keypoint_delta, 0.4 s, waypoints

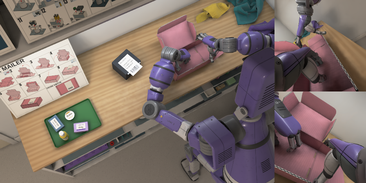R 391 1323 763, -7 100 -4, -45 1 89, 96, tips 15 -36 106, 21 130 107, 4 131 108, -13 130 105. L 265 1349 695, 0 100 0, -82 0 -58, 37, tips 15 -21 124, 24 -73 125, 7 -73 125, -10 -40 66. Base. Camera 1367, 1 93 36, 100 -1 0

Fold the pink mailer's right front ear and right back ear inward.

R499503506524502513514501507t498504503i500500500m500500500r500500499 L500511501492499494499501499t500500500i500499501m500499501r500500500 B500500500
